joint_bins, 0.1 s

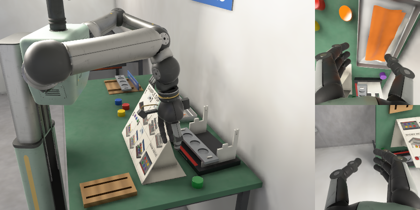R joints 137 62 -125 111 -82 18 27, 499 -368 1132, 13 4 -99, -31 95 0, 29, tips 0 -24 145, 23 23 147, 0 22 147, -23 22 147. L joints 121 71 -132 109 -75 5 -33, 450 438 975, 1 0 -100, 93 37 1, 86, tips 0 53 145, 23 -51 147, 0 -51 147, -23 -51 147. Torso joints 786. Base. Camera 466 -1142 1617, -2 90 -43, 100 3 1

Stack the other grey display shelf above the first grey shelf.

128 128 128 128 128 128 128 58 128 128 128 128 128 128 128 128 128 128 128 128 130 142 127 130 123 122 119 176 128 128 128 128 128 128 128 128 128 128 128 128 128 128 128 128
